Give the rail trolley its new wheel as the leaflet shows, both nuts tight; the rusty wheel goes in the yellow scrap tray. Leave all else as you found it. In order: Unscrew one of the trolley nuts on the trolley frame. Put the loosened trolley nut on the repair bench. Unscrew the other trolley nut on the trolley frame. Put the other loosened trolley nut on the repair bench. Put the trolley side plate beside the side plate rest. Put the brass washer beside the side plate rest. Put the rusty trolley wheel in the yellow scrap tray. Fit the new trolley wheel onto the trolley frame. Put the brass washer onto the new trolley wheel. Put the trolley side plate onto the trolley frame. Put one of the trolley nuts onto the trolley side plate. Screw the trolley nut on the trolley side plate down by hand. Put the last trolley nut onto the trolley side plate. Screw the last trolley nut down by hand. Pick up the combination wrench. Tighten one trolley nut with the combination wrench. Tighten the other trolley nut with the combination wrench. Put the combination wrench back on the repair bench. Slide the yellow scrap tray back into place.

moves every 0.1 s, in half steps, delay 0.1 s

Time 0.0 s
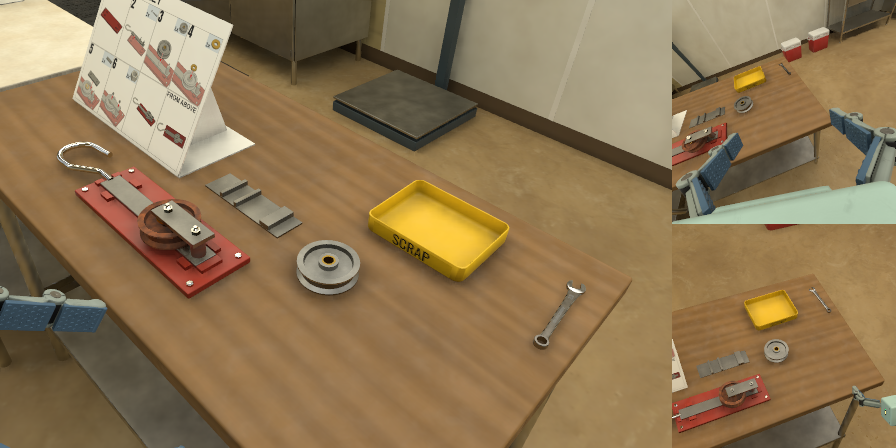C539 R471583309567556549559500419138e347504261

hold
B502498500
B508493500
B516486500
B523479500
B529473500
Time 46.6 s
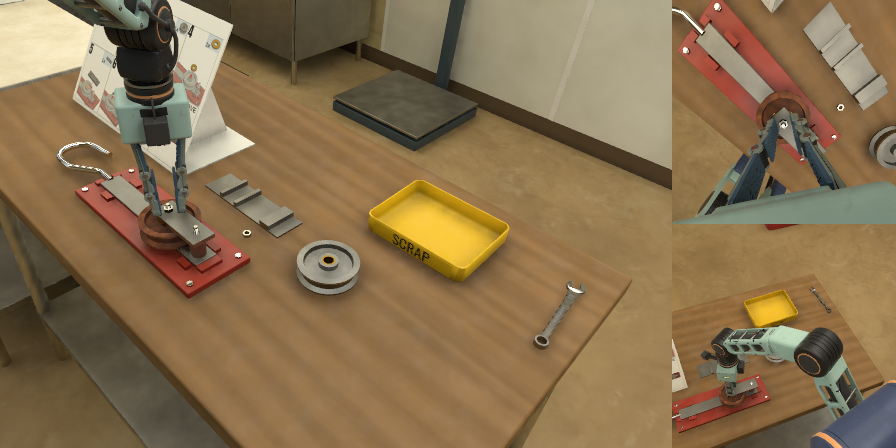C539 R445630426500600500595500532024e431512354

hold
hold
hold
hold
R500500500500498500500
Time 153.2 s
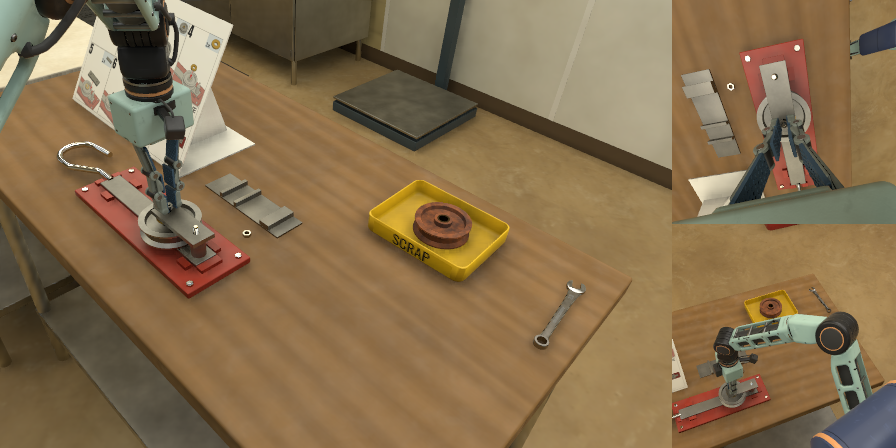C539 R445629426500600501422501438012e452516349

R500504500498610501500
R499506498498612501500e472492507
R499506498499612498500
R499506498497610499500
R499506498498610501500
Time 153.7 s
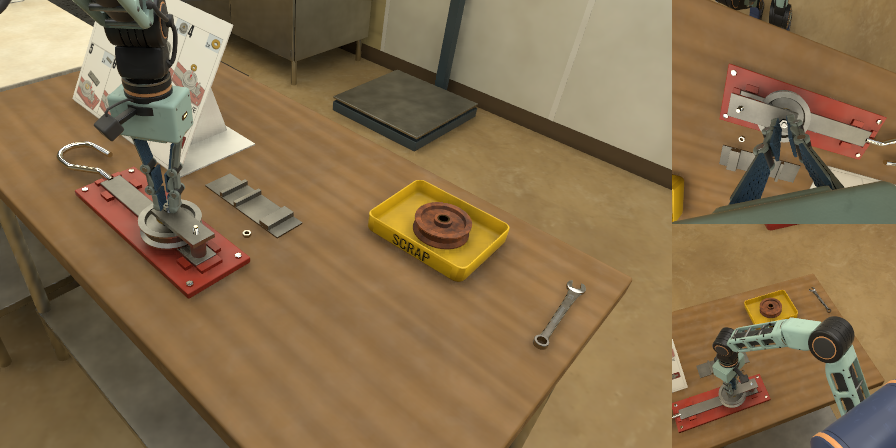C539 R445629426500600501407500538012e443513351

R498506497500610500500
R498506497500612500500
R498506497498612501500
R496506498498612501500
R496508498498612501500e477500509
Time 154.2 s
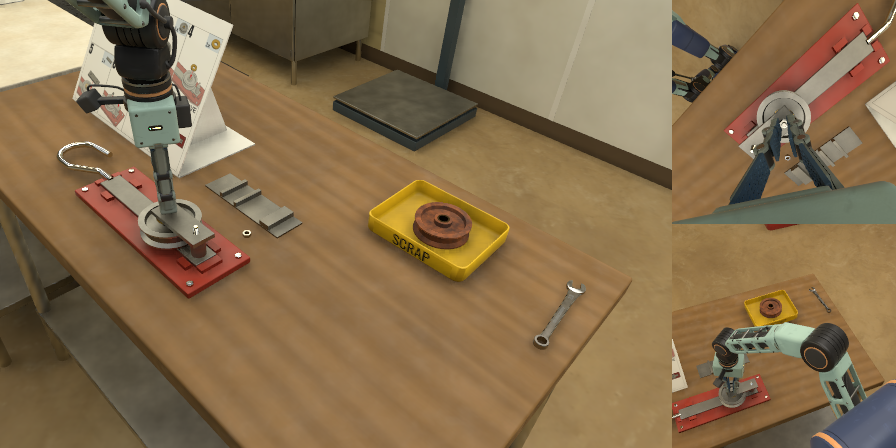C539 R445629426500600501477499597012e436512352

R496508498498612501500e479502508
R496508498498610501500
R496508498498610501500
R496508498498612501500
R497508499498604501500
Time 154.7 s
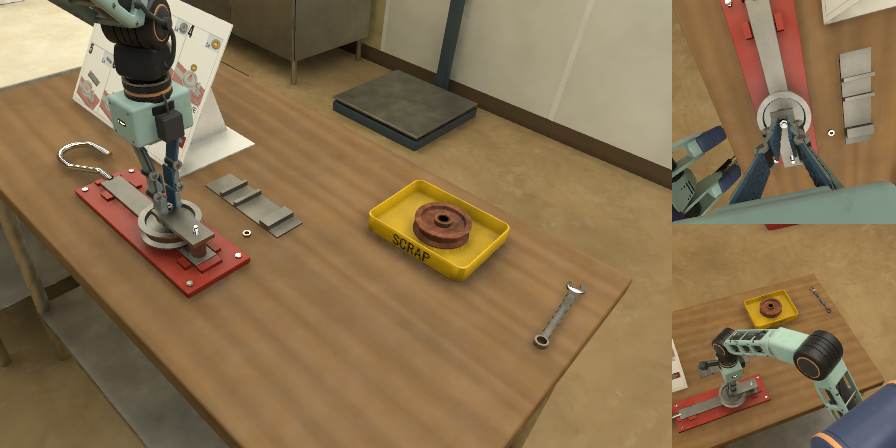C539 R445629426500600501573499568012e429511353

R497508499498566501500
hold
hold
hold
R500500500500500500500
hold
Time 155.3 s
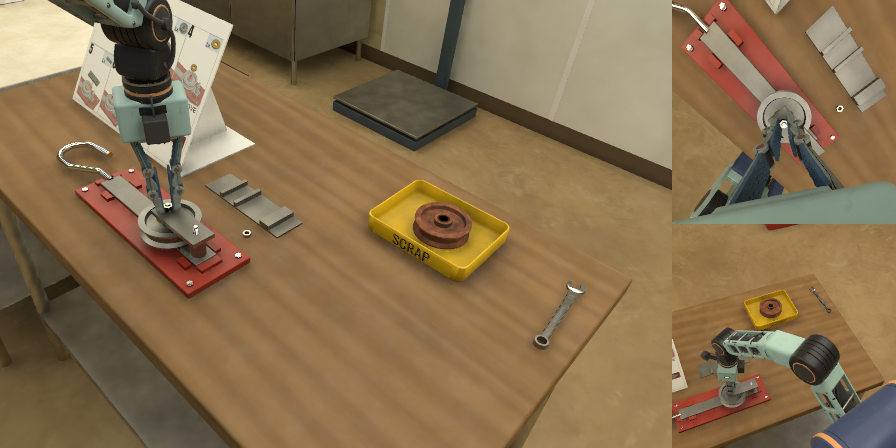C539 R445629426500600501594499535012e425511354

hold
hold
R500500500500500500515
R500500500500500500510
hold
hold
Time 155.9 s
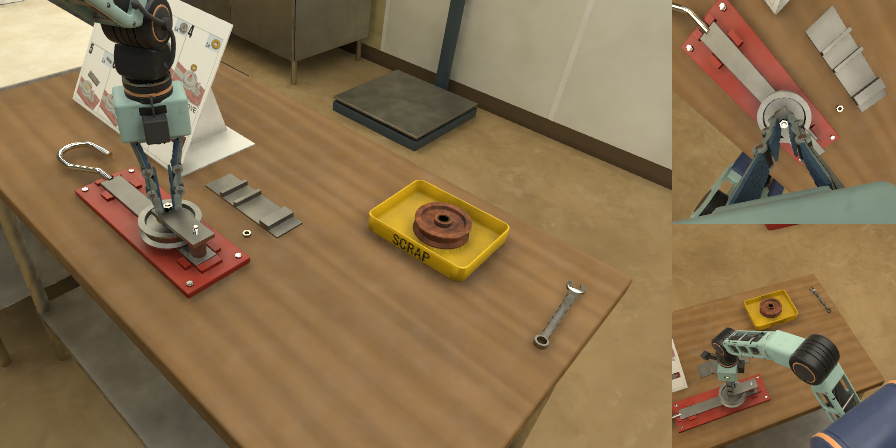C539 R445629426500600501594499535022e425511354

R500500500500482500500
R499500498500438500500
R499500498500400500500
R499500498500388500500
R500500500500388500500
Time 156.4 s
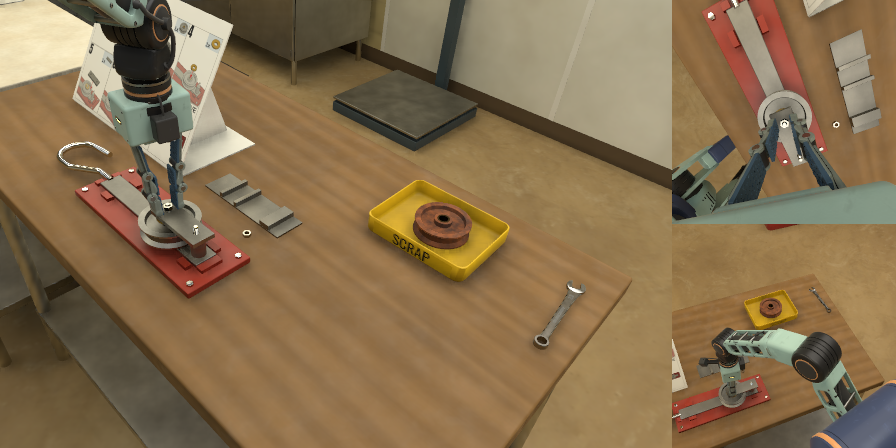C539 R444629426500600501563499578022e429511353

R500500500500386500500
R500500500500384500500
R500500500500386500500
R500500500500388500500
R500500500500388500500
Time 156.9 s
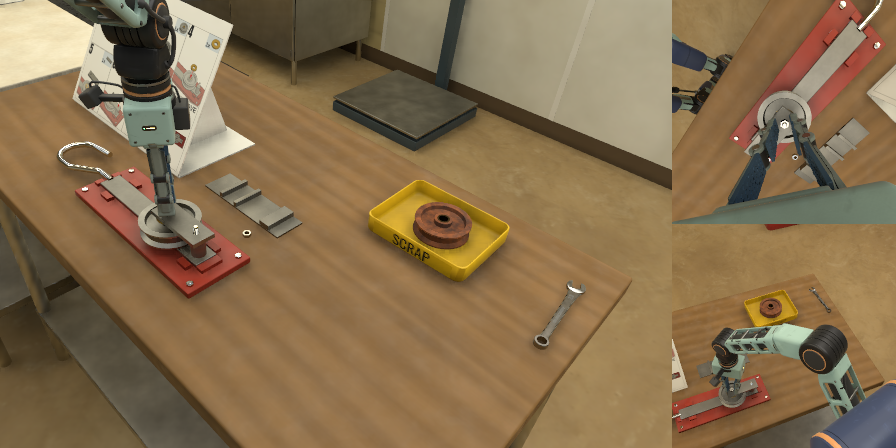C539 R444629426500600501460499591022e436512352

R500498500500386500500e536508495
R500498500500384500500
R501500502500386500500
R498502501500388500500
R500500500500388500500
